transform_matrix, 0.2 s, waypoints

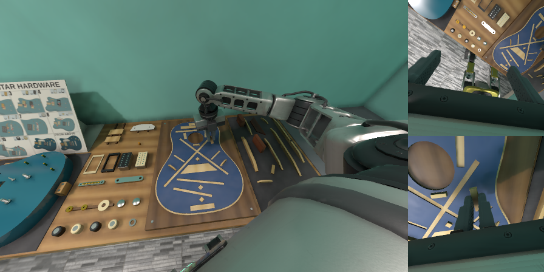R 434 -271 65, -7 -7 -99, -28 -96 9, 10. L 458 159 497, 0 0 -100, 0 -100 0, 110. Base. Head -31 46. Camera 109 -41 492, 59 -35 -72, -51 -86 0
right matrix: 0.958 -0.279 -0.073 0.434 -0.284 -0.956 -0.071 -0.271 -0.050 0.088 -0.995 0.065; gripper: 0.010
left matrix: 1.000 0.000 0.002 0.458 0.000 -1.000 0.001 0.159 0.002 -0.001 -1.000 0.497; gripper: 0.110
base: 0.000 0.000 0.000
head: -0.539 0.810

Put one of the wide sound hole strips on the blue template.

right matrix: 0.958 -0.279 -0.070 0.479 -0.284 -0.955 -0.083 -0.239 -0.044 0.099 -0.994 0.061; gripper: 0.000
left matrix: 1.000 0.000 0.001 0.458 0.000 -1.000 0.000 0.159 0.001 0.000 -1.000 0.497
head: -0.537 0.808
